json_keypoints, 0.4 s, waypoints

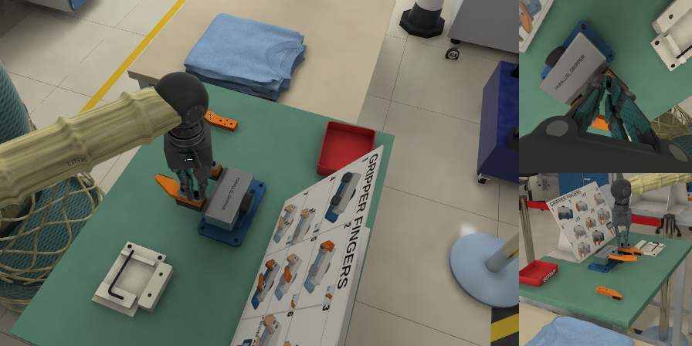R 776 -12 101, 0 0 -100, -87 -50 0, 10. Camera 1060 -401 787, -21 55 -81, 92 38 2
{"arm": {"points": [776.6, -11.5, 220.8, 789.4, -4.5, 100.7, 763.2, -19.5, 100.9]}}

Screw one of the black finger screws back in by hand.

{"arm": {"points": [787.5, -9.0, 221.3, 797.0, -12.1, 101.3, 777.2, -7.3, 101.3]}}
